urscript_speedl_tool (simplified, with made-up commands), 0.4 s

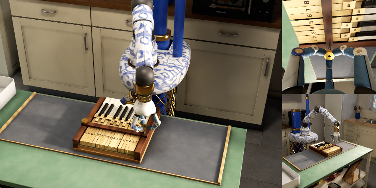R 20 1088 1391, 0 100 0, 77 0 64, 20, tips 0 -18 131, 16 9 132, -15 9 131. Base. Camera 1197, 0 55 83, 100 -1 0

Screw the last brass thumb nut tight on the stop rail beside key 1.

speedl(in_tool([0.001, 0.002, 0.020, 0.00, 0.00, 0.00]), a=5)
rq_move(245)
set_thumb([0.000, 0.000, 0.000])
set_index([0.000, 0.000, 0.000])
set_middle([0.000, 0.000, 0.000])
set_base([0.000, 0.000, 0.000])
